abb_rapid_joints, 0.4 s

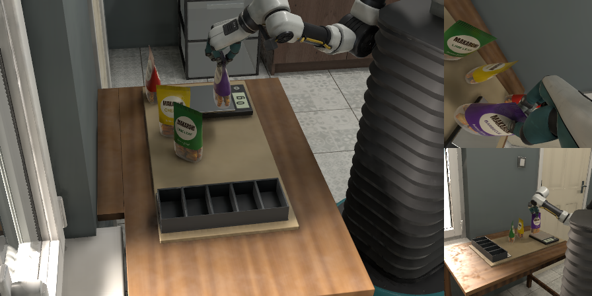R joints 14 4 104 -30 -88 10, 455 -363 211, -18 -38 -91, 91 -42 0, 0, tips 15 36 125, 21 51 126, 4 52 124, -13 50 122, -28 50 109. Torso joints 339. Base. Camera 1309 770 991, -49 -64 -60, -80 59 2
MoveAbsJ [14.1,4.5,104.4,-29.9,-88.0,10.1], vmax, fine, tool0;
g_MoveTo 0.1;
Set_thumb [15.1,36.4,124.7];
Set_index [20.7,51.3,125.8];
Set_middle [4.0,51.6,124.1];
Set_ring [-12.5,50.5,121.7];
Set_little [-27.8,50.1,109.3];
Set_torso [339.3];
Set_base [0.0,0.0,0.0];

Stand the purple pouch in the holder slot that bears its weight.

MoveAbsJ [14.3,4.0,104.4,-30.5,-87.9,9.8], vmax, fine, tool0;
g_MoveTo 0.0;
Set_thumb [16.6,52.4,118.9];
Set_index [20.5,44.4,123.5];
Set_ring [-12.1,49.4,121.2];
Set_little [-27.7,50.1,109.2];
Set_base [4.6,9.1,0.0];
